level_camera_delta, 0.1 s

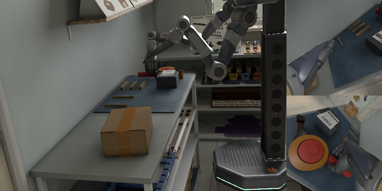R 6 614 2193, -3 100 0, -12 -1 -99, 41, tips 15 19 124, 21 74 125, 4 74 125, -12 75 121, -28 77 109. L 62 460 1764, 0 100 0, 97 0 -25, 30, tips 55 -104 74, 27 -144 97, 5 -153 102, -17 -145 97, -40 -123 85. Base. Camera 668, -4 33 94, 99 11 0

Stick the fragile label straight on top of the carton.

R500455500500500500504t500499500i501502500m500501500r500501500l500501500 L500500500500500500499t500500500i500501499r500500500 B500500500
